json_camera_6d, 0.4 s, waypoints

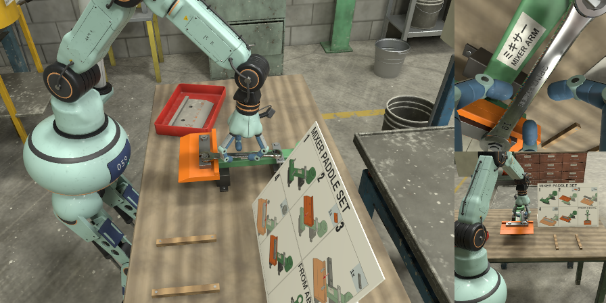R 36 14 1084, -9 80 59, 15 60 -79, 48, tips 0 -29 133, 25 14 132, -33 18 135. Base. Camera 783, -4 -78 -62
{"arm": {"position": [0.036, 0.014, 1.084], "rotation": [0.985, -0.012, 0.172, 0.145, 0.597, -0.789], "gripper": 0.048, "thumb": [0.000, -0.029, 0.133], "index": [0.025, 0.014, 0.132], "middle": [-0.033, 0.018, 0.135]}, "base": [0.000, 0.000, 0.000]}

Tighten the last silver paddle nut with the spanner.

{"arm": {"position": [0.038, 0.019, 1.088], "rotation": [0.983, -0.013, 0.184, 0.155, 0.601, -0.784], "gripper": 0.042, "thumb": [0.000, -0.029, 0.132], "index": [0.025, 0.014, 0.133], "middle": [-0.026, 0.015, 0.133]}, "base": [0.000, 0.000, 0.000]}
